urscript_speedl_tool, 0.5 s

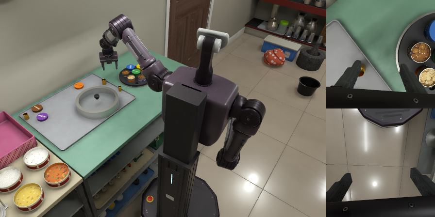R 425 1119 1097, 0 100 0, -86 0 51, 110. L -321 940 1435, -4 98 21, 98 -1 20, 72. Base. Camera 1851, 2 67 74, 100 -3 0

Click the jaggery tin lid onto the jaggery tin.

speedl(in_tool([0.000, 0.000, 0.000, 0.00, 0.00, 0.00]), a=5) # right
rq_move(0) # right
speedl(in_tool([-0.087, -0.232, -0.020, 0.15, 0.07, -0.61]), a=5) # left
rq_move(87) # left
set_base([0.000, 0.000, 0.000])
